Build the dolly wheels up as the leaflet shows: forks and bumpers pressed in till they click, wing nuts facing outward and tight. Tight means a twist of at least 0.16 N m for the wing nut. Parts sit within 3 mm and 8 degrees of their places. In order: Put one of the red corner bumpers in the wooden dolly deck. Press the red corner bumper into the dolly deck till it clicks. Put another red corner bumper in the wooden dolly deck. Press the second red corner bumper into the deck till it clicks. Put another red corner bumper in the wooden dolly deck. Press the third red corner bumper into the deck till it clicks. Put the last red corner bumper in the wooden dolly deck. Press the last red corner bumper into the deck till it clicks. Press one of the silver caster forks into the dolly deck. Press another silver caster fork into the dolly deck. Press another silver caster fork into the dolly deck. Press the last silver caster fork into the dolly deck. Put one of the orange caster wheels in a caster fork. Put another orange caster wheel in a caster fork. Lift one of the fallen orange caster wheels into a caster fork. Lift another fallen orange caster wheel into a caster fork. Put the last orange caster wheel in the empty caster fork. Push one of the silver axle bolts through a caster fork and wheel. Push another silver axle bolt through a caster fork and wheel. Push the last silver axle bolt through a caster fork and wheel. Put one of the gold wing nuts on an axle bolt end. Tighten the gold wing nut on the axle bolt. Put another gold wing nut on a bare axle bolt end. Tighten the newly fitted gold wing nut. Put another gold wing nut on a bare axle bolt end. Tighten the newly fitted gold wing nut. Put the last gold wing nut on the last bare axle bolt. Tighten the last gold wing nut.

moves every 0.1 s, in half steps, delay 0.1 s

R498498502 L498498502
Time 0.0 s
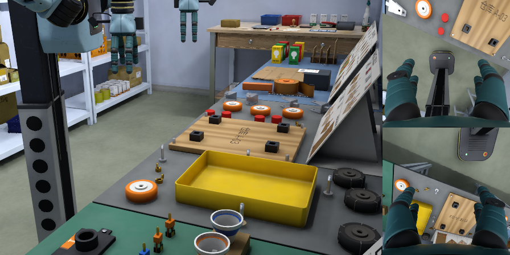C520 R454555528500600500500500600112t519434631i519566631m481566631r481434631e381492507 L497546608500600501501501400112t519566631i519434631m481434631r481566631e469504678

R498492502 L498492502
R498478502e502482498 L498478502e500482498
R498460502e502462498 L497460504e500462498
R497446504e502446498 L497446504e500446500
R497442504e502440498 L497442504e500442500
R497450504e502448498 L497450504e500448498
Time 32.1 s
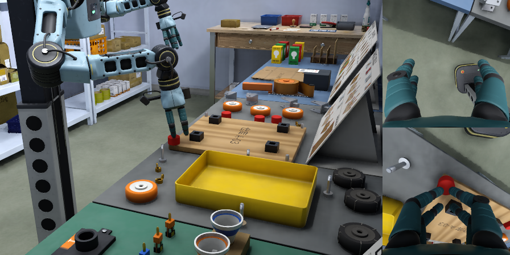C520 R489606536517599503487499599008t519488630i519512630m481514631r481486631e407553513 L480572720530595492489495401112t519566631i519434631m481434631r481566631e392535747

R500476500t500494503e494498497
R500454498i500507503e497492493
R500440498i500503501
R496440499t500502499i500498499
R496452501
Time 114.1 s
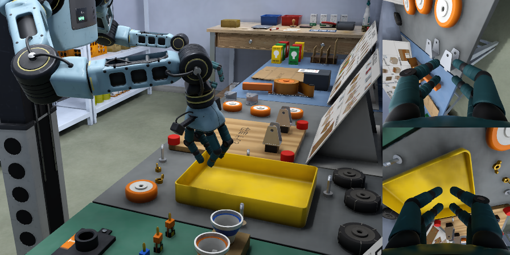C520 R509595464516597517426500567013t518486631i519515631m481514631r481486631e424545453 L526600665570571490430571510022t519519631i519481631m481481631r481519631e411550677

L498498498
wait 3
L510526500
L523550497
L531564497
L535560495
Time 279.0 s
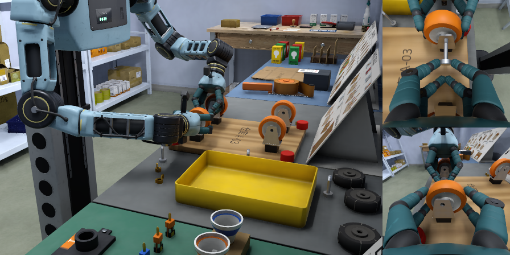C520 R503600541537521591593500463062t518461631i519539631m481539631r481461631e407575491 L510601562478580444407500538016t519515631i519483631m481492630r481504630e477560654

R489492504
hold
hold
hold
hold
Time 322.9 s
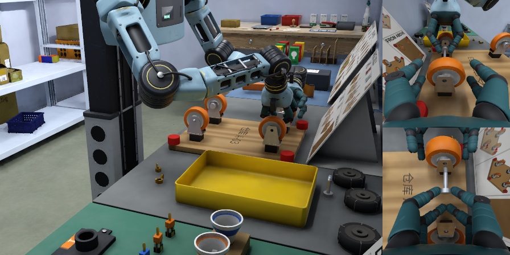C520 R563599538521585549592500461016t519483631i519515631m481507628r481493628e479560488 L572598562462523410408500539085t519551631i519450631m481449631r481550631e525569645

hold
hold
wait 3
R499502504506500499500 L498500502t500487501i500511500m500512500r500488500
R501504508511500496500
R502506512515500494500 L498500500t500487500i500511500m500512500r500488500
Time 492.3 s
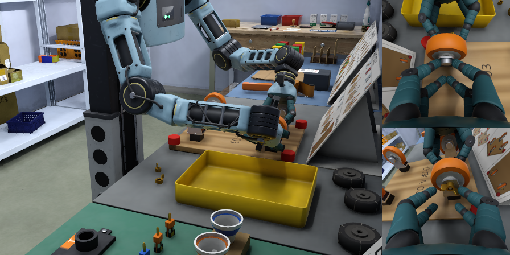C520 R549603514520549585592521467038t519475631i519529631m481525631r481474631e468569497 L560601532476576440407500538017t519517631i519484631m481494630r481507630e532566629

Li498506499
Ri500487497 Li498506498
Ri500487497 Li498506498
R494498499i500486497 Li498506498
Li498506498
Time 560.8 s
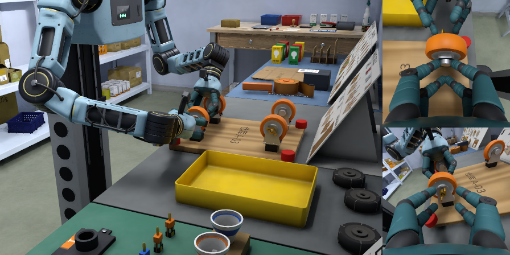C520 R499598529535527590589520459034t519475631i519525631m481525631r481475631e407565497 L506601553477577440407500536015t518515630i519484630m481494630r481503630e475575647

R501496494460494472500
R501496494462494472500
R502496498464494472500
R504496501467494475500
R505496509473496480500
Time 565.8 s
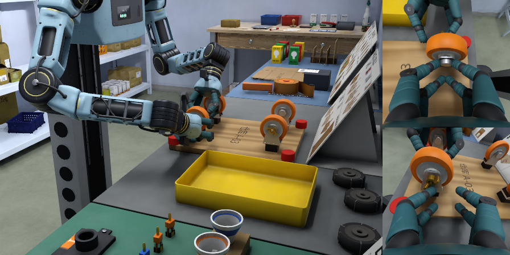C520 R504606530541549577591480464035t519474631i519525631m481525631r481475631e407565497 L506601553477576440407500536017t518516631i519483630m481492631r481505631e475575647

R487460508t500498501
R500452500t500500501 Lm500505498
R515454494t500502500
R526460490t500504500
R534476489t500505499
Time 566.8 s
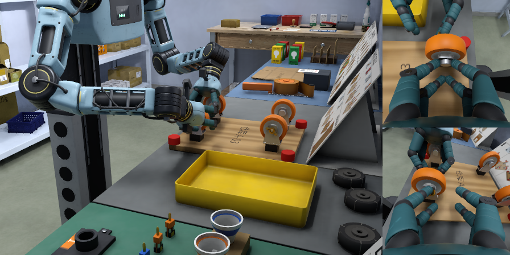C520 R507597530540548578591480465039t520469632i519525631m481525631r481475631e410563495 L506601553477577440407500536017t518516631i519482631m481492631r481505631e475575647

R478546509t499504499
R466534513t499500500
R459516516t499497501
R461500516t499493502
R469480516t499490502
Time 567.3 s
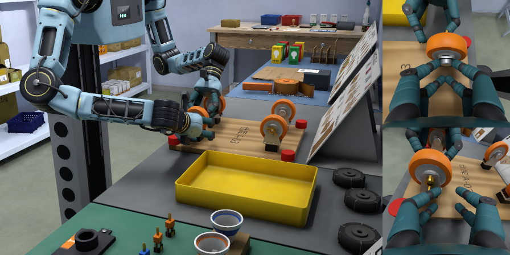C520 R505606531541549577591480464024t519485629i519525631m481525631r481475631e407565497 L506601553477576440407500536017t518516631i519483631m481492631r481505631e475575647

R480464511t500487503
R493454507t500485503
R506450503t501484503
R518452501t501484503 Li500504499
R525460498502498498500t503488501
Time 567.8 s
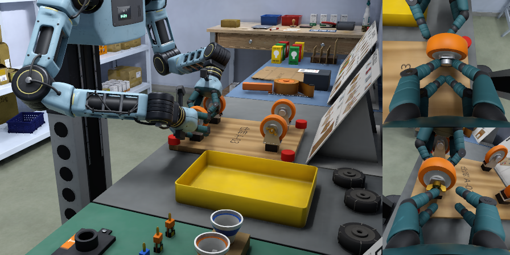C520 R503601531541550576591479464034t515475632i519525631m481525631r481475631e404563495 L506601553476576440407500536017t518518631i519484630m481492631r481505631e475575647

R527474496
R527494496t506499499 L494502497
R520512499t506505499
R510528501t507511499
R505530507t506516498
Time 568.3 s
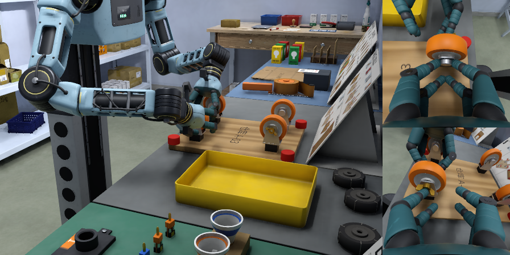C520 R507600529541550576591478466050t515459632i519525631m481525631r481475631e409563495 L506601553477577440407500536017t518516631i519483631m481492631r481505631e475575647

R503526509t505518498
Rt503518498
Rt502518498
Rt501513498
hold
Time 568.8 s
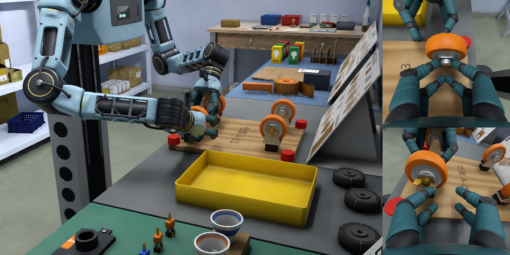C520 R508604530540549577592479466033t522475630i519525631m481525631r481475631e411565496 L506601553477576440407500536017t518516631i519483631m481492631r481505631e475575647

Rt500507499
R500496500t499505499
R501494496t499503500
R499494494t499502500
R496494489t499501500
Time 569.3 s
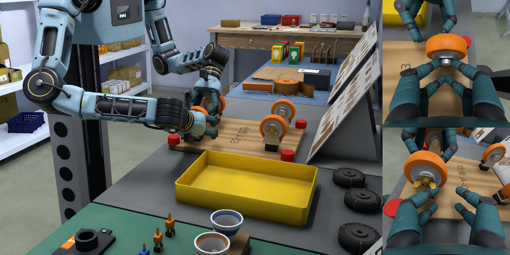C520 R508604530541549577591479465029t521480630i519525631m481525631r481475631e410565496 L506601553477576440407500536017t518516631i519483631m481492631r481505631e475575647

R494494485t499500500
R491496480t499499500
R491496480t499498500
R492498487t498497501
Rt499496501
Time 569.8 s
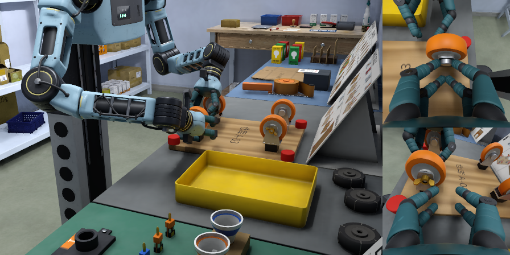C520 R507603527541549577591479465030t519479630i519525631m481525631r481475631e409564496 L506601553477576440407500536017t518516631i519483631m481492631r481505631e475575647

hold
hold
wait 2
Li499504498r500495497
R496498499 Li499504498
Li499504499
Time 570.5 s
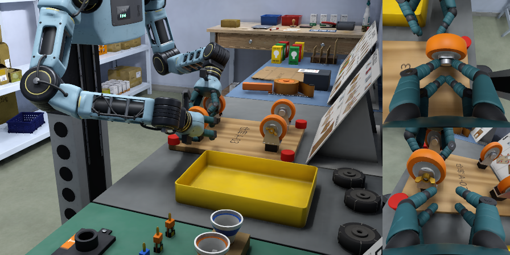C520 R506603526541549577591479465033t518475631i519525631m481525631r481475631e409564495 L506601553477576440407500536017t518516631i519483631m481492631r481505631e475575647

hold
R498500500
hold
hold
Li499504499
R496500501 Li499504499
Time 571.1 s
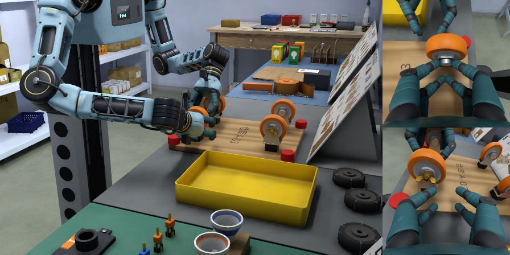C520 R506603526541549577591479465033t518475631i519525631m481525631r481475631e409564495 L506601553477576440407500536017t518516631i519483631m481492631r481505631e475575647

R481502507 Li499504499
R463506515 Li499504499
R460506522 Li499504499
R470506526 Li499504499
R486502528 Li499504499
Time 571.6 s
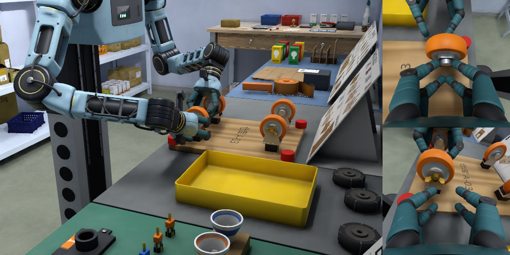C520 R502604528541549577591479465033t518475631i519525631m481525631r481475631e405563496 L506601553477576440407500536017t518516631i519482631m481492631r481505631e475575647

R498500528 Li499504499
R501490522 Li499504499
R498480516 Li499504499
R497472508 Li499504499
R502468502 Li499504499
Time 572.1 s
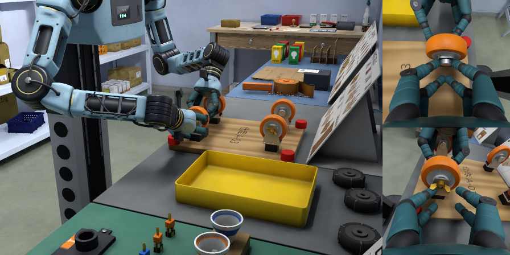C520 R501603532541549577591479465034t518475631i519525631m481525631r481475631e403563496 L506601553477576440407500536018t518516631i519482631m481492631r481505631e475575647

R509466497 Li499504499r500494498
R515466494 Li498504499
R519474493t501502499 Li498505499
R520484491 Li498505499m500506498
R522494491t501504499 Li498505498
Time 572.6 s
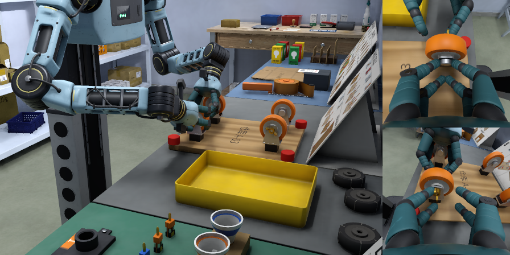C520 R503597532541549577591479465037t518472632i519525631m481525631r481475631e404562495 L506601553477576440407500536018t518516631i519482631m481492631r481505631e475575647

R522500489 Li498505498
R520510491t500505499 Li498505498
R517516492t500505499 Li498504498
R511520496 Li498504499
R507520497t499504499 Li498504499
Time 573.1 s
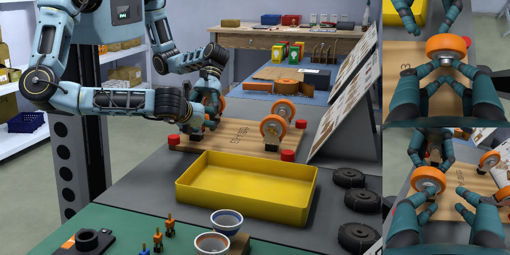C520 R507598530541549577591479465035t520474631i519525631m481525631r481475631e409563495 L506601553477576440407500536018t518516631i519482630m481492632r481505631e475575647

R502522498 Li498505499
R500520500 Li498505499
R498516500 Li498505499
Rt499499501 Li498504499
Rt499498501 Li498504499
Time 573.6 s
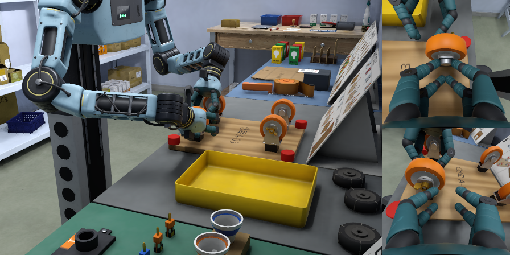C520 R508602530541549577591479465030t519479630i519525631m481525631r481475631e410564496 L506601553477576440407500536017t518516631i519482631m481492632r481505631e475575647

Rt499497501 Li498504499
Rt499496501 Li498504498
Li498504498
R496500499t500496501 Lt501496499i498506498m500507497r500492497
R488498488t500496501 Lt501493497i498511496m500512494r500488494
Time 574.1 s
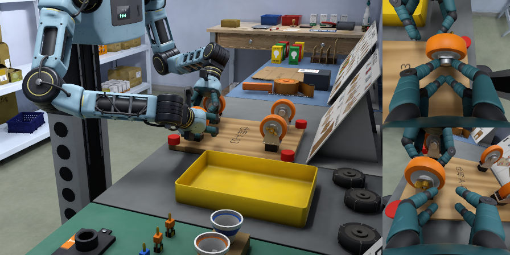C520 R508602530541549577591479465032t518477631i519525631m481525631r481475631e410564496 L506601553477576440407500536018t518516631i519482630m481492632r481505631e475575647

R475494480t500496501 Lt501491496i498514495m500515492r500485492
R455494489t500496501 Li498514495r500485492
R442492507 Lt500491497i498514495
R455496528t501497500 Li498514495
R479494535t501501500 Li499514495
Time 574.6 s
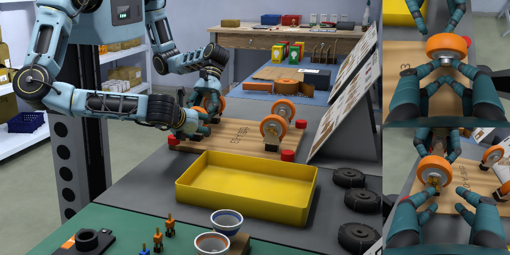C520 R501601529541549577591479464036t518473632i519525631m481525631r481475631e403562495 L506601553477577440407500536016t518515630i519483630m481493631r481504631e475575647

R502488529t500502499 Li499514495
R512480514 Li499514495
R516476502 Li499514495
R517476494t500501500 Li499514495
R519482493 Li499514495
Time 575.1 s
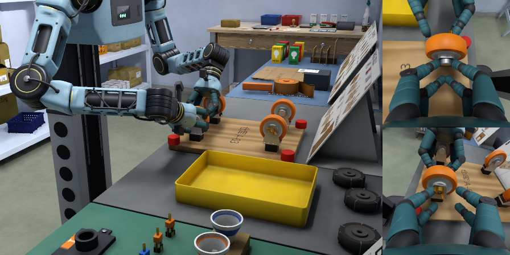C520 R502599532541549577591479465036t518473631i519525631m481525631r481475631e403563495 L506601553477577440407500536016t518515630i519483630m481493631r481504631e475575647

R522488491 Li499514495
R522496491t501504499 Li499514495
R519500493t501506499 Li499514495
R515504494 Li499514495
R513504494t500509499 Li499514495
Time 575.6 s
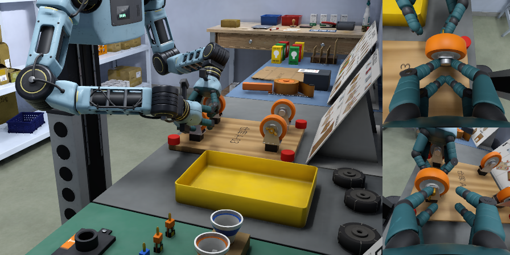C520 R505597531540549577591479465040t519469632i519525631m481525631r481475631e407563495 L506601553477577440407500536016t518515630i519483630m481493631r481504631e475575647

R511506496t500511498 Li499514495
R509504497t499512498 Li499514495
Rt499513498 Li499514495
Rt499507499 Li499514495
Li499514495
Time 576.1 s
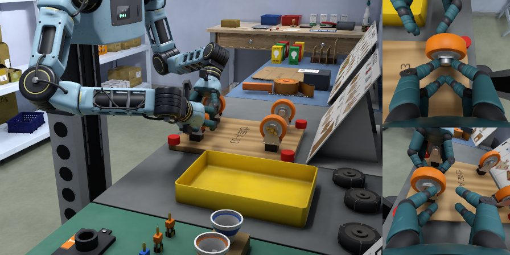C520 R507598530540549577591479465031t519478631i519525631m481525631r481475631e409563495 L506601553477577440407500536016t518515630i519483630m481493631r481504631e475575647

Rt499502499
hold
Rt499499500
hold
Rt499498500
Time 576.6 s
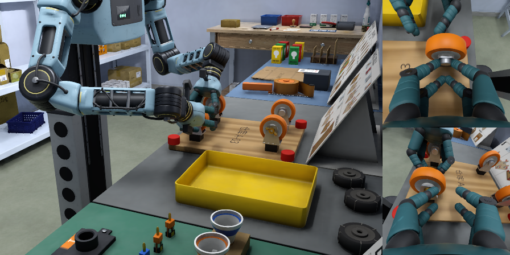C520 R507598530541549577591479465030t519479630i519525631m481525631r481475631e409563495 L506601553477576440407500536016t518515630i519483630m481493631r481504631e475575647

Rt499497500
Rt499497501 Lt500483493i499527487m500526484r500474483
Rt499496501 Lt500474485i499539474m500538469r500462468
Rt499496501 Lt500471483i499542470m500541465r500460463
Rt499495501 Li499541470
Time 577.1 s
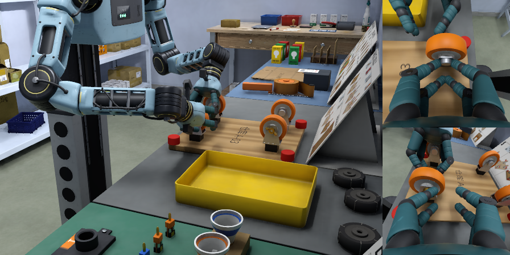C520 R507598530541549577591479464031t518478631i519525631m481525631r481475631e409563495 L506601553477576440407500536015t518515630i519484630m481494631r481503631e475575647

Li499541470
Rt499495501 Li499541470
Rt500495501 Li499541470
hold
hold
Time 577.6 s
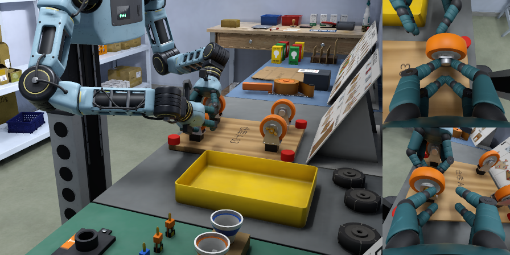C520 R507598530541549577591479465035t518474631i519525631m481525631r481475631e409563495 L506601553477577440407500536015t518515630i519484630m481494631r481503631e475575647

R500504500
R500508500
R502512500
R502518500t499499500
R502522500t499499500
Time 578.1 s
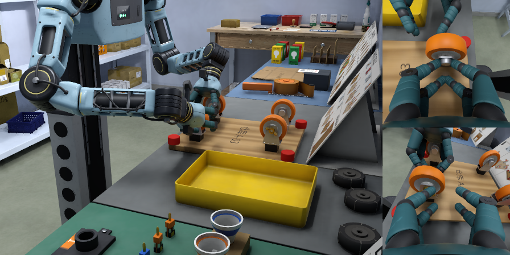C520 R507598530541549577591479465035t519474631i519525631m481525631r481475631e409563495 L506601553477577440407500536015t518515630i519484630m481494631r481503631e475575647

R500526500t499499500
R500524502t498499500
R500522502t498499501
hold
hold
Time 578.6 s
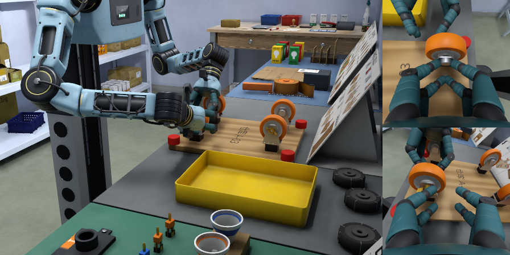C520 R507600530540547578592480465032t521476630i519525631m481525631r481475631e410564496 L506601553477577440406500535014t518514630i519484630m481494631r481503631e475575647

Rt497497502
Rt496496502
hold
Rt495496502
Rt495495501 Lt500473485i499541471m500539467r500462466
R502510502t494495501 Lt500486495i500522490m500522488r500479487
R502496500 L502498500t500501500i500499500m500499500r500501500
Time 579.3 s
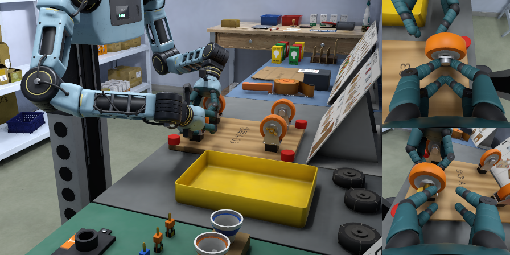C520 R507600530540547578592481465032t521476631i519525631m481525631r481475631e410564496 L506601553477577440406500535014t518514630i519483630m481494631r481503631e475575647

R498490490t494495501 L501498504t500503500i500497500m500498500r500502500
R490490474 L503500507t500505500i500496500m500496500r500504500
R481482455t496496501 L504494515t500506501i500495500m500489500r500512500
R471470439t499499500 L506484525t500507501i500496500r500514500
R472468445t502502500 L510462538t500504501i500501500m500491500
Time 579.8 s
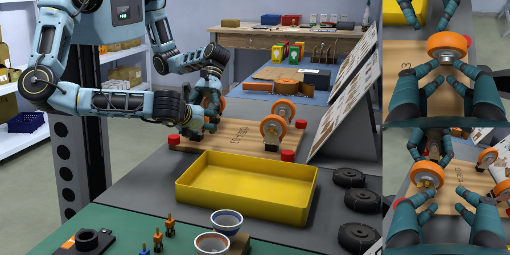C520 R506598525541549577591480465038t514471632i519525631m481525631r481475631e408563494 L507601554477577440407500536025t519520630i519479631m481487631r481510631e475575648

R481478463t503503499 L514442543t500499500i500502500
Rt503503499 L515442537t500497500
Rt503502499 L509460524
R500498500 L504480513
hold
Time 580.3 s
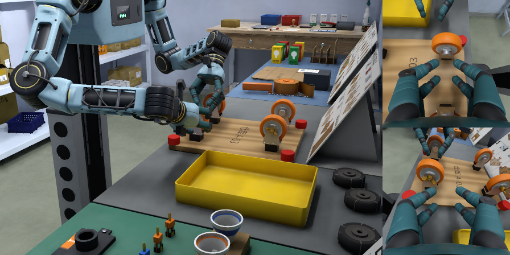C520 R503595519541549577591479465034t518475631i519525631m481525631r481475631e406560491 L509592560477577440407500536024t519520631i519480631m481480631r481520631e477574651

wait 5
R499500504
hold
hold
hold
R490470486t500493500i500508500m500507500r500492500 L504470515t500508500i500493500m500492500r500508500
